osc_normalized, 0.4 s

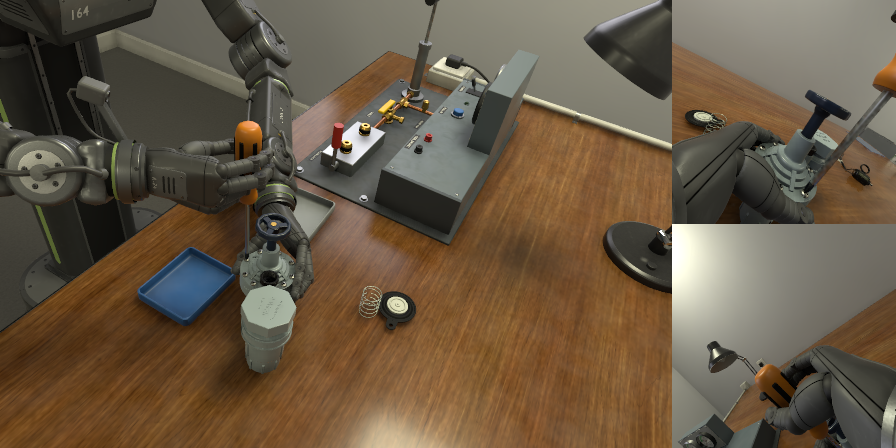R 568 -205 246, 23 97 -10, 97 -23 5, 23, tips 13 22 105, 20 57 106, 6 57 105, -8 34 55, -18 33 50. L 601 -223 70, 8 -95 -31, -100 -8 0, 71, tips 12 1 105, 18 -87 105, 3 -79 107, -11 -79 103, -23 -77 90. Camera 840 -581 566, -29 69 -67, 87 49 12

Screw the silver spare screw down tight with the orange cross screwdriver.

[-0.020, -0.005, -0.002, -0.015, -0.009, 0.366, 0.45, 0.000, 0.000, 0.000, 0.000, 0.000, 0.000, 0.000, 0.000, 0.000, 0.000, 0.000, 0.000, 0.000, 0.000, 0.000, 0.000, 0.000, 0.000, 0.000, 0.000, 0.000, -0.40, 0.000, 0.000, 0.000, 0.000, 0.000, 0.000, 0.000, 0.000, 0.000, 0.000, 0.000, 0.000, 0.000, 0.000, 0.000]
